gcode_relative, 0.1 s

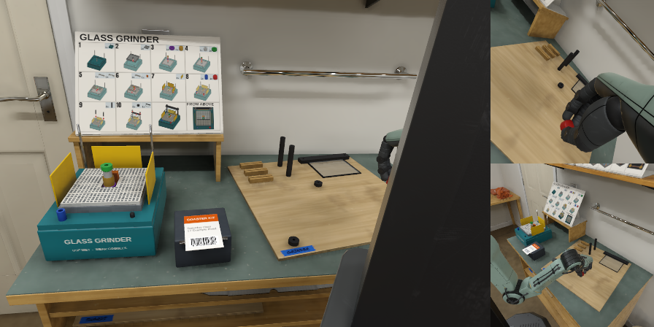R 501 81 152, 9 2 -100, 58 81 7, 10, tips 20 41 149, 31 70 150, 9 70 150, -14 52 68. Base. Camera -291 122 509, 81 38 -44, 44 -90 5

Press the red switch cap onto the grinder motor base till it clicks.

G91 G1 X-16.7 Y21.3 Z3.0 A0.1 B-1.0 C3.7 S0.0
